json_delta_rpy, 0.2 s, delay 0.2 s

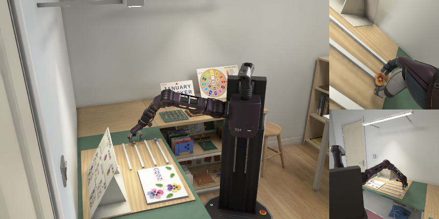R 107 -691 844, 5 1 -100, 50 -87 2, 42, tips 13 12 105, 20 66 105, 5 67 105, -8 34 55, -18 33 50. Base. Camera 1783 -24 1819, -89 -24 -39, -25 97 -3

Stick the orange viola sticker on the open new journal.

{"arm": {"position": {"x": 1.7, "y": -5.4, "z": -5.1}, "rotation": {"roll": 0.1, "pitch": -0.5, "yaw": -0.8}}}
